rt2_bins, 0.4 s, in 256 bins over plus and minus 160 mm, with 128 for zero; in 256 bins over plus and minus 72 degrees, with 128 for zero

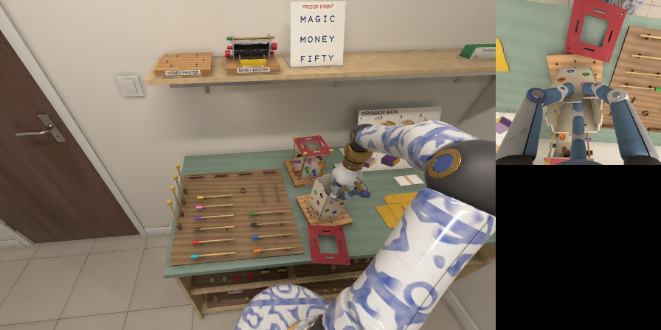R 486 -182 972, 0 0 -100, 34 94 -1, 16, tips 0 -16 147, 14 8 147, -13 8 147. Base. Head -2 43. Camera 23 149 1563, 73 -2 -68, -3 -100 0

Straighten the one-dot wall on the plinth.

0 128 128 128 128 128 128 255 128 133 128 123 125 128 134 125 128 128 128 128 128 128
